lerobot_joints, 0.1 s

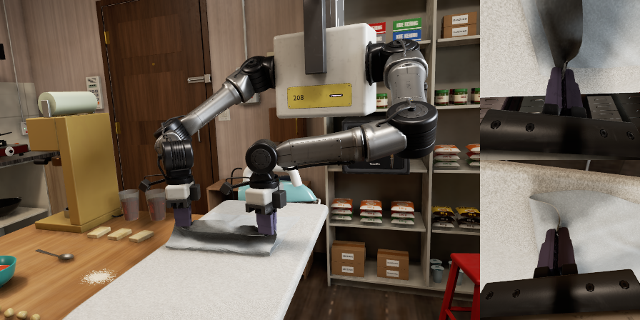R joints 49 38 -62 91 59 -91 -69, 533 -230 943, -1 0 -100, -91 -41 1, 2. L joints 63 13 -87 84 -116 85 -24, 499 -9 939, 0 1 -100, -100 10 0, 2. Torso joints 465. Base. Camera 1243 346 1248, -86 -48 -17, -48 88 -6
{"right_j1.pos": 49.1, "right_j2.pos": 37.7, "right_j3.pos": -62.2, "right_j4.pos": 91.0, "right_j5.pos": 59.1, "right_j6.pos": -90.8, "right_j7.pos": -68.9, "right_grip.pos": 2, "left_j1.pos": 62.8, "left_j2.pos": 12.9, "left_j3.pos": -86.5, "left_j4.pos": 84.3, "left_j5.pos": -116.0, "left_j6.pos": 85.2, "left_j7.pos": -23.8, "left_grip.pos": 3, "t1.pos": 465.4, "forward.pos": 0.0, "left.pos": 0.0, "turn_left.pos": 0.0}

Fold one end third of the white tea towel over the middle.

{"right_j1.pos": 47.1, "right_j2.pos": 40.6, "right_j3.pos": -64.0, "right_j4.pos": 95.0, "right_j5.pos": 59.2, "right_j6.pos": -88.3, "right_j7.pos": -77.6, "right_grip.pos": 1, "left_j1.pos": 62.0, "left_j2.pos": 13.4, "left_j3.pos": -89.1, "left_j4.pos": 87.2, "left_j5.pos": -116.6, "left_j6.pos": 83.6, "left_j7.pos": -31.2, "left_grip.pos": 0, "t1.pos": 465.4, "forward.pos": 0.0, "left.pos": 0.0, "turn_left.pos": 0.0}
